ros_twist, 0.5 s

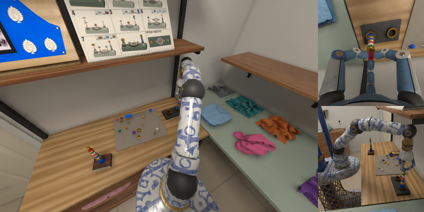R 544 -339 976, 0 0 -100, 64 77 0, 13, tips 0 -15 132, 12 7 132, -13 7 133. Base. Camera 14 115 1501, 65 -32 -69, -44 -90 0

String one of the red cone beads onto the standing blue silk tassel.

twist: {linear: {x: -0.001, y: 0.001, z: -0.024}, angular: {x: 0.00, y: 0.00, z: 0.00}}
gripper: {position: 0.016}
thumb: {thumb_x: 0.000, thumb_y: -0.009, thumb_z: 0.003}
index: {index_x: 0.012, index_y: 0.007, index_z: 0.006}
middle: {middle_x: -0.013, middle_y: 0.005, middle_z: 0.006}
cmd_vel: {linear: {x: 0.000, y: 0.000}, angular: {z: 0.000}}
